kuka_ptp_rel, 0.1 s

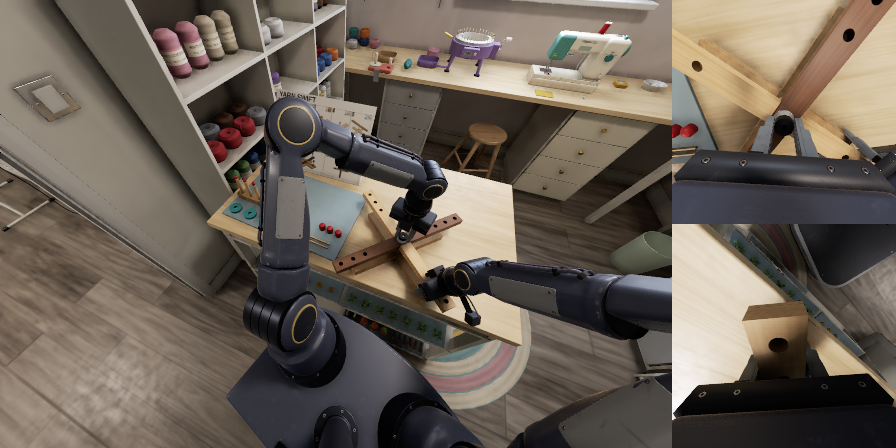R joints -22 38 2 121 -31 20 -9, 384 -22 25, 13 23 -96, -87 49 0, 44. L joints 10 40 39 100 -47 66 -130, 458 109 101, -1 0 -100, 0 -100 0, 26. Torso joints 469. Base. Head 37 54. Camera 32 45 674, 47 36 -81, 61 -80 0

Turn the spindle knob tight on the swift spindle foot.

R: GRIP(33.7)
L: PTP_REL {A1 0.00, A2 -0.02, A3 -0.01, A4 0.02, A5 0.01, A6 -0.04, A7 0.07}
L: GRIP(36.0)
